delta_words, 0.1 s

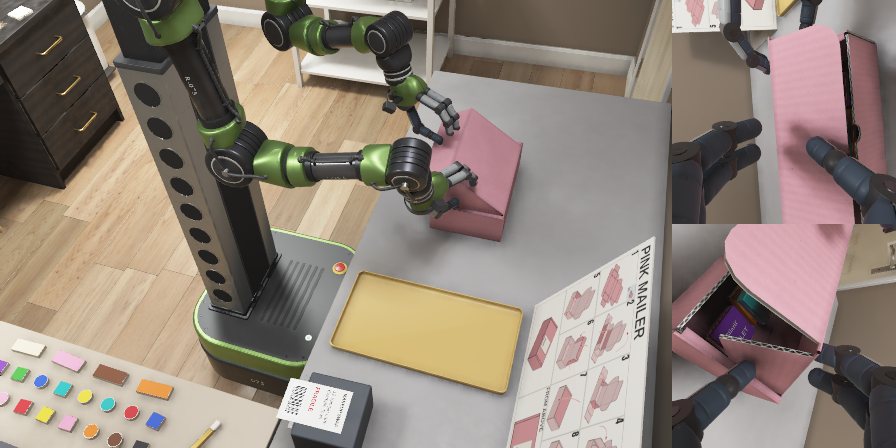R 173 968 931, 66 53 54, 48 -84 25, 43, tips 0 -32 146, 12 29 147, -12 27 146. L 150 918 1056, 62 56 -56, -44 83 34, 36, tips 0 27 145, 12 -26 147, -12 -26 147. Base. Camera 1096, -7 75 66, 100 9 0

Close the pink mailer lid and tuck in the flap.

R right 6 up 1 near 7 ccw 1 tipright 1 close 2t500501500i500497499m500500500 L right 8 down 16 near 2 tipnear 1 ccw 4 tipleft 3 open 1t500501500i500500500m500500500 B500500500
